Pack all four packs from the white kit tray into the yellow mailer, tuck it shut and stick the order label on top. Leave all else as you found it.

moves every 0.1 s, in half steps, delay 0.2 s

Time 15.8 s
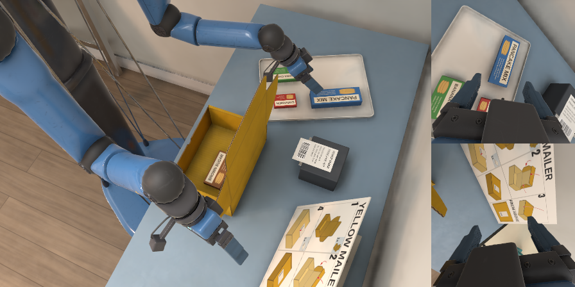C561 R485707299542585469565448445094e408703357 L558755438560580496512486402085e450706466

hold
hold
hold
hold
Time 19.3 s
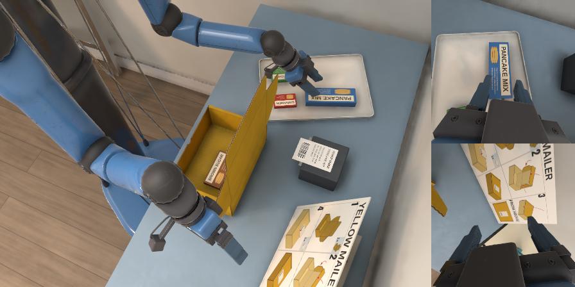C561 R485707299542585469565448445094e408703357 L550759438562576483468505405047e434708471

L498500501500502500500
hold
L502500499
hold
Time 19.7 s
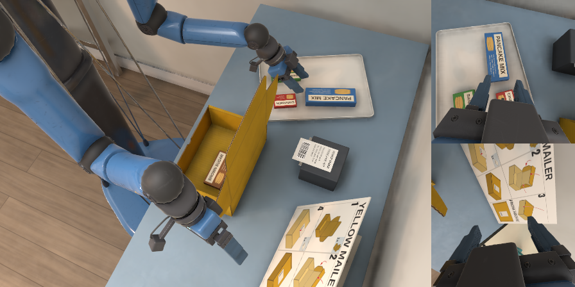C561 R485707299542585469565448445094e408703357 L544757439561576480463505407047e431708472

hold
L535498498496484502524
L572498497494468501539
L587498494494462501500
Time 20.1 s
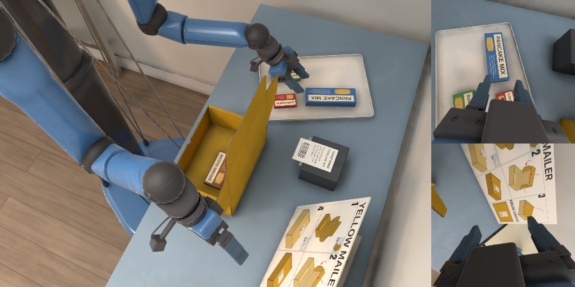C561 R485707299542585469565448445094e408703357 L545757439561577481465505407047e434708471

L576500495495466503500
L543498496496480502500
L512498501
hold
